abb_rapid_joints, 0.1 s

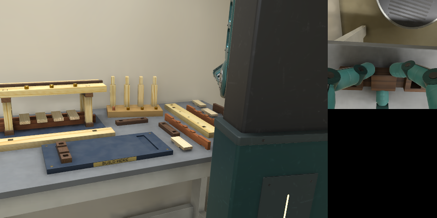R joints 17 -9 100 -40 -89 -93, 295 -141 22, 0 0 -100, 26 97 0, 30, tips 0 -21 152, 18 10 151, -25 15 153. Torso joints 811. Base. Camera -624 361 425, 93 -23 -28, -23 -97 5
MoveAbsJ [17.4,-8.7,99.9,-39.8,-89.4,-92.7], vmax, fine, tool0;
g_MoveTo 30.5;
Set_thumb [0.0,-20.9,151.7];
Set_index [17.7,10.2,150.8];
Set_middle [-25.3,14.6,153.1];
Set_torso [811.0];
Set_base [0.0,0.0,0.0];

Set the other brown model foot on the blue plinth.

MoveAbsJ [17.4,-8.9,101.8,-39.8,-90.7,-93.8], vmax, fine, tool0;
g_MoveTo 15.7;
Set_thumb [0.0,-16.9,150.4];
Set_index [15.5,10.1,150.7];
Set_middle [-14.0,7.4,149.0];
